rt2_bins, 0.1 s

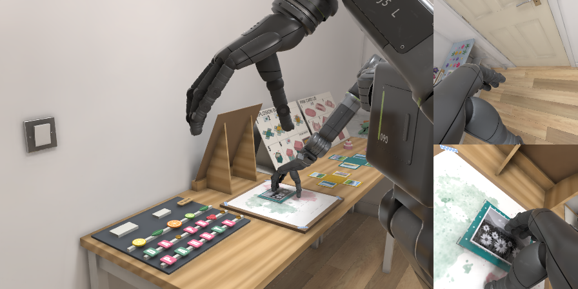R 150 -602 37, 0 -1 -100, 77 -64 1, 87, tips 15 -4 124, 20 97 125, 5 98 125, -12 98 121, -28 98 106. L 416 284 495, 0 0 -100, -100 0 0, 96, tips 15 12 123, 21 -106 124, 4 -106 125, -13 -107 122, -28 -104 102. Base. Camera 473 798 609, -4 -96 -27, -100 5 0

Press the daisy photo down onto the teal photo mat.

0 128 128 127 128 128 128 24 128 128 128 128 128 128 128 128 128 128 128 128 128 128 128 128 128 128 128 128 128 0 128 128 128 128 128 128 128 128 128 128 128 128 128 128 128 128 128 128
